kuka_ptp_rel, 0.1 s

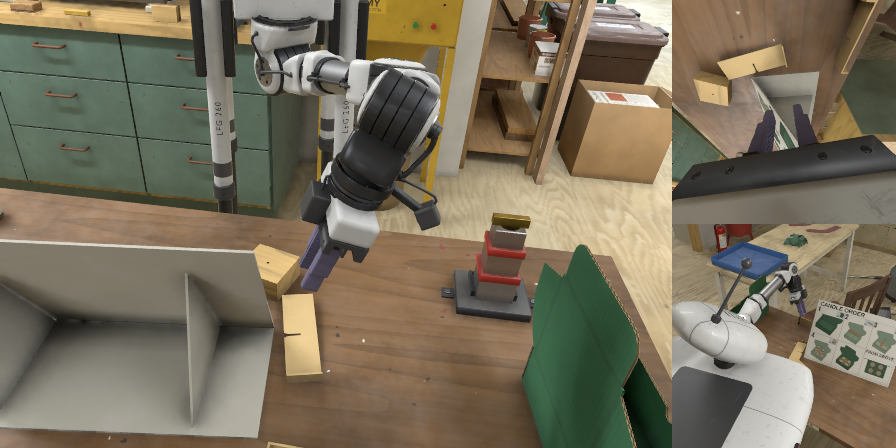R joints -32 100 77 52 69 103 -115, 874 -8 201, -9 -35 -93, 100 -3 -8, 26. Torso joints 609. Base. Camera 1371 -66 609, -82 14 -56, 14 99 5

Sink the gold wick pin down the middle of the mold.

PTP_REL {A1 -0.62, A2 -1.45, A3 0.73, A4 1.36, A5 0.61, A6 -1.46, A7 0.05}
